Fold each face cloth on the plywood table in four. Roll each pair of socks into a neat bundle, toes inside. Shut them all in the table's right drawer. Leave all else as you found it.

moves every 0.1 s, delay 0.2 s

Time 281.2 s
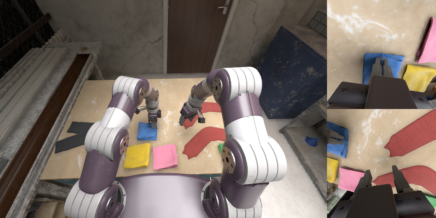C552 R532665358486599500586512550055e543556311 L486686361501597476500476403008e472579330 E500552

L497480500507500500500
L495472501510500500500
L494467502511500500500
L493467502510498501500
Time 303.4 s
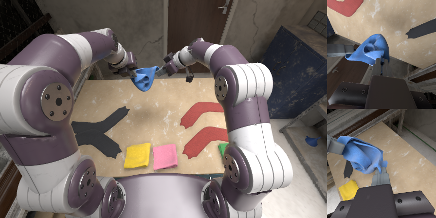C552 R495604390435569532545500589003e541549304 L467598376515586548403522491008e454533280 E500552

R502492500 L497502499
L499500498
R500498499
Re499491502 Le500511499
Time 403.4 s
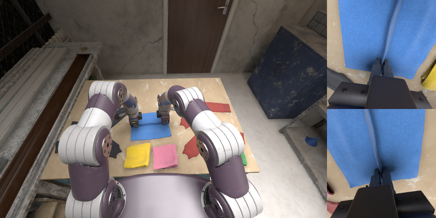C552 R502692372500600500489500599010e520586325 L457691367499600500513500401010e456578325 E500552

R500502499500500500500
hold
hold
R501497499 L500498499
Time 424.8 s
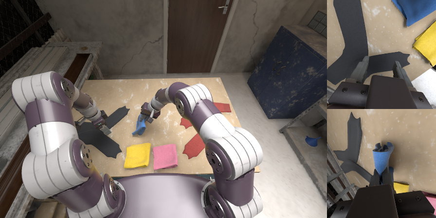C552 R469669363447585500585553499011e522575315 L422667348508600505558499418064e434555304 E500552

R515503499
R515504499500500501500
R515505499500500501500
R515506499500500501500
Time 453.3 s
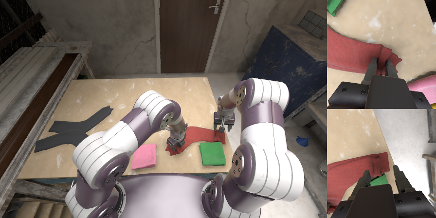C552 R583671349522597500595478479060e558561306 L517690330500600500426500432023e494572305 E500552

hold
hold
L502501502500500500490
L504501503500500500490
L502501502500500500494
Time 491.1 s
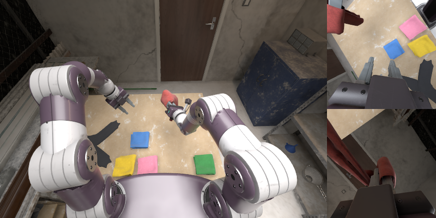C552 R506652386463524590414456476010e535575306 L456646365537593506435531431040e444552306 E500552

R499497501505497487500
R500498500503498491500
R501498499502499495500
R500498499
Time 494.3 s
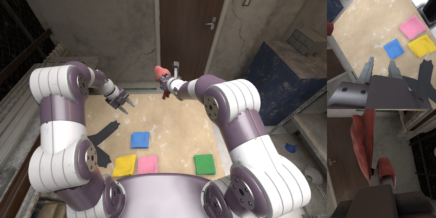C552 R500616401465540585407496464010e536555297 L456646365537593506435531431040e444552306 E500552

R515467500498505495500
R508484500499503497500
hold
R501498499
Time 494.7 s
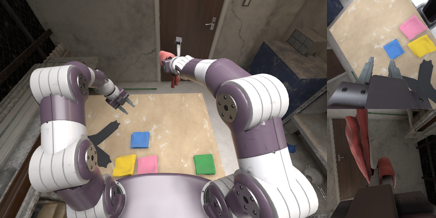C552 R506597402475547585405503470010e538546290 L456646365537593506435531431040e444552307 E500552

hold
hold
hold
R501499499
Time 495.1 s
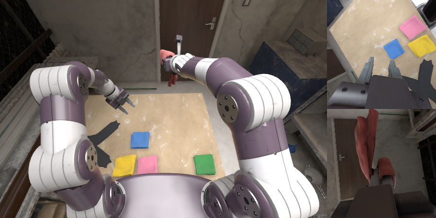C552 R506597402476547585404503471010e538545289 L456646365537593506435531431040e444552306 E500552

hold
hold
hold
hold
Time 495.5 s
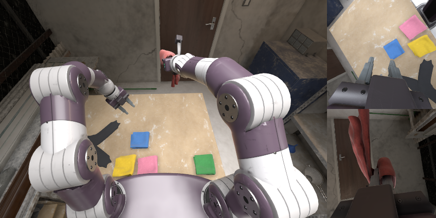C552 R506597402476547585404503471010e538545289 L456646365537593506435531431040e444552306 E500552

hold
hold
hold
hold
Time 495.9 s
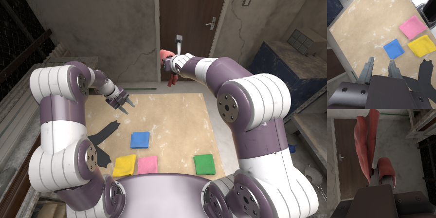C552 R506597402476547585404503471010e538545289 L456646365537593506435531431040e444552306 E500552

hold
hold
hold
hold
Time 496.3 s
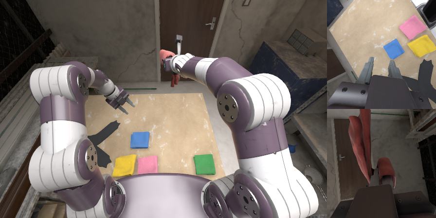C552 R506597402476547585404503471010e538545289 L456646365537593506435531431040e444552306 E500552

hold
hold
hold
hold
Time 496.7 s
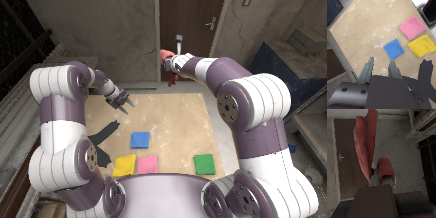C552 R506597402476547585404503471010e538545289 L456646365537593506435531431040e444552306 E500552

hold
hold
hold
hold
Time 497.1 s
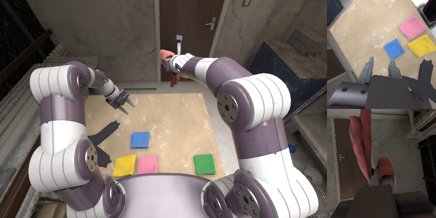C552 R506597402476547585404503471010e538545289 L456646365537593506435531431040e444552306 E500552

hold
hold
hold
hold
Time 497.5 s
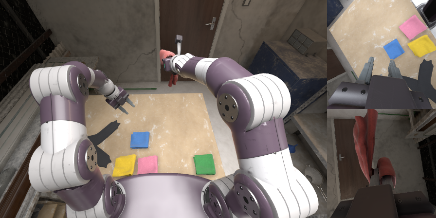C552 R506597402476547585404503471010e538545289 L456646365537593506435531431040e444552306 E500552

hold
hold
hold
hold
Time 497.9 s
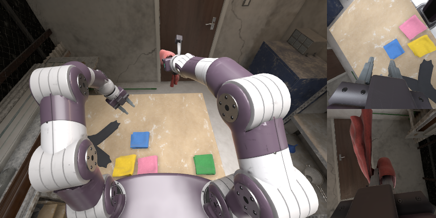C552 R506597402476547585404503471010e538545289 L456646365537593506435531431040e444552306 E500552

hold
hold
hold
hold
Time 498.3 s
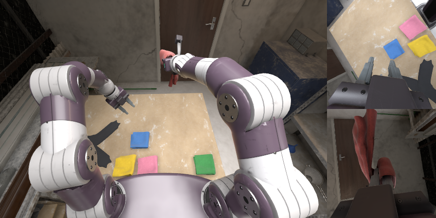C552 R506597402476547585404503471010e538545289 L456646365537593506435531431040e444552306 E500552

hold
hold
hold
hold
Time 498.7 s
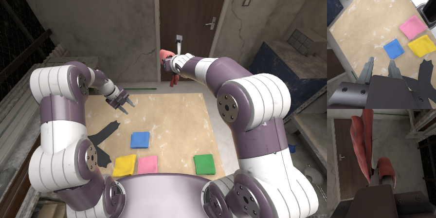C552 R506597402476547585404503471010e538545289 L456646365537593506435531431040e444552306 E500552

hold
hold
hold
hold
hold
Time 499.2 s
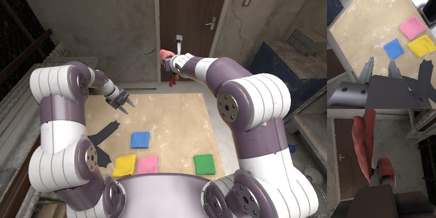C552 R506597402476547585404503471010e538545289 L456646365537593506435531431040e444552306 E500552

hold
hold
hold
hold
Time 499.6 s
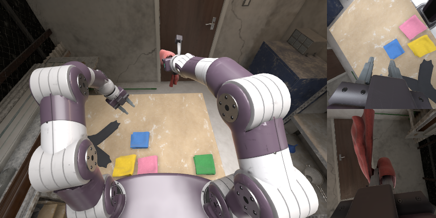C552 R506597402476547585404503471010e538545289 L456646365537593506435531431040e444552306 E500552

hold
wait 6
R501499499501498497500
R501499499502496493500
R501500498503494489500
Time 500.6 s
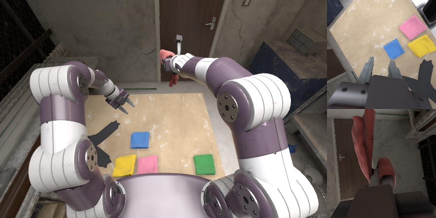C552 R506597402476547585404503471010e538545289 L456646365537593506435531431040e444552306 E500552

R500499498504493486500
R500499498505492485500
R501499498505491485500
R501499499504491485500
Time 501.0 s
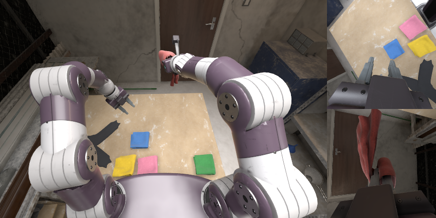C552 R506597402476547585409519464010e538545289 L456646365537593506435531431040e444552306 E500552

R501499499504492485500
R500499499505492485500
R500499499505491485500
R501499498504491485500
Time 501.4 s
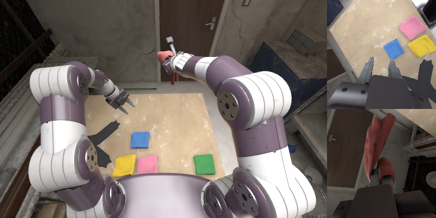C552 R506597402476548585421541455010e538545290 L456646365537593506435531431040e444552306 E500552

R501499498504492485500
R501499499505492485500
R500499499505491485500
R500499498504491486500
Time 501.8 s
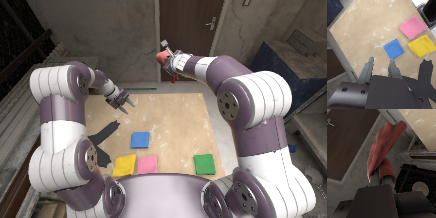C552 R506597402476548585439561449010e538544290 L456646365537593506435531431040e444552306 E500552

R501499498504492486500
R501499498505492485500
R501499498505491485500
R500499498504491485500
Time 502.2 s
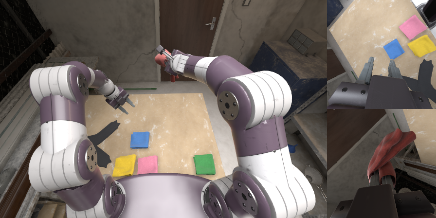C552 R506597402476547585461575447010e538544290 L456646365537593506435531431040e444552306 E500552

R500499499504492485500
R501500499505492485500
R501499499505491485500
R501499498504491485500
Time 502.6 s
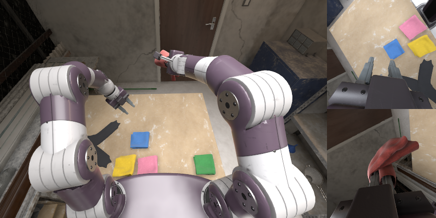C552 R506597402476547585487585449010e538544290 L456646365537593506435531431040e444552306 E500552

R501499498504492485500
R501499499505492485500
R500499499505491485500
R500499498505491485500
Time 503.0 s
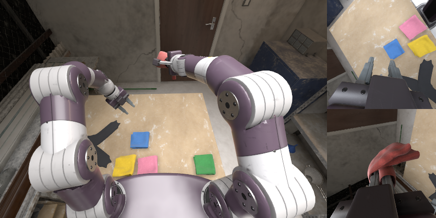C552 R506597402476547585513588454010e538544290 L456646365537593506435531431040e444552306 E500552

R501499498504492485500
R501499499504492485500
R501500499504492485500
R501499499505492485500
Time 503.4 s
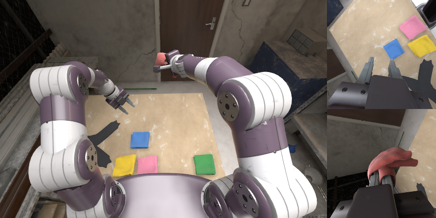C552 R506597402476547585538585464010e538544290 L456646365537593506435531431040e444552306 E500552

R500499498505491485500
R500499498505491485500
R501499498504492485500
R501499498504492485500
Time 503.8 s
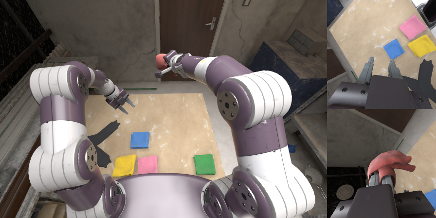C552 R506597402476547585561575476010e538544290 L456646365537593506435531431040e444552306 E500552

R501499499504492486500
R501499499504493488500
R501499499503495491500
hold
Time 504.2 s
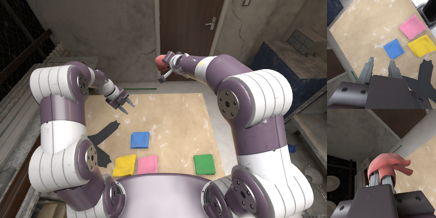C552 R506597402476547585579561488010e538544290 L456646365537593506435531431040e444552306 E500552

R500499498500499499500
hold
hold
hold
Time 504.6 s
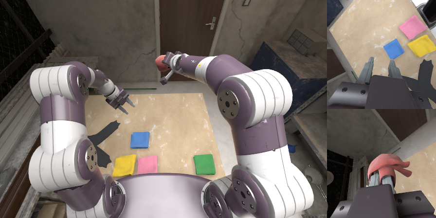C552 R506597402476547585584554493010e538544290 L456646365537593506435531431040e444552306 E500552

hold
R502499499
hold
hold
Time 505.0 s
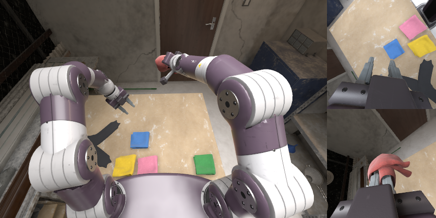C552 R506597402476547585584554493010e538544290 L456646365537593506435531431040e444552306 E500552

hold
hold
hold
hold
R501499498
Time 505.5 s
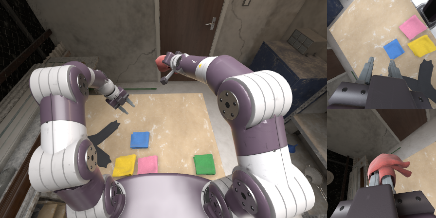C552 R506597402476547585584554493010e538544290 L456646365537593506435531431040e444552306 E500552

hold
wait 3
R500500499501500499500
R496510499501500498500
R489532499501500496500
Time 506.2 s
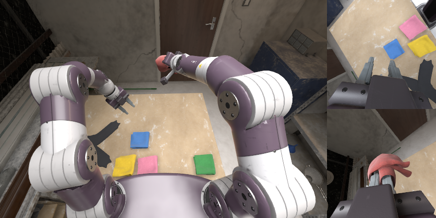C552 R507597402476547585584554493010e538544290 L456646365537593506435531431040e444552306 E500552

R481558496502499494500
R473578489504498491500
R469588477506496489500
R470589463507494489500
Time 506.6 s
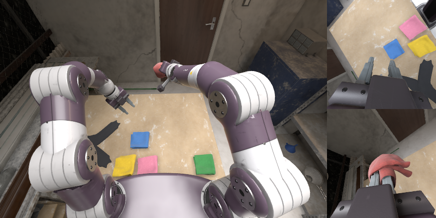C552 R502611402478547585587550494010e534549295 L456646365537593506435531431040e444552307 E500552

R474580454508491490500
R481565453507491492500
R489544462505492494500
R495524476503495497500
